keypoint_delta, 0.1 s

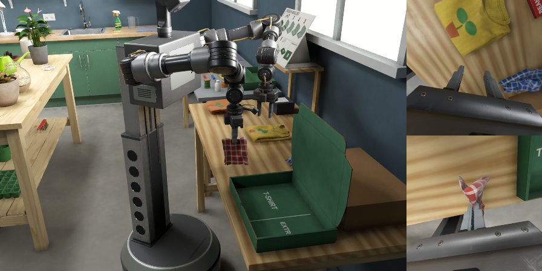R 119 695 1506, 0 100 0, 15 0 -99, 3. L 284 676 1748, 0 100 0, 85 0 -52, 45. Base. Camera 1658, -1 41 91, 100 2 0

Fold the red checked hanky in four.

R500500500501500496499500505 L500500500 B500500500
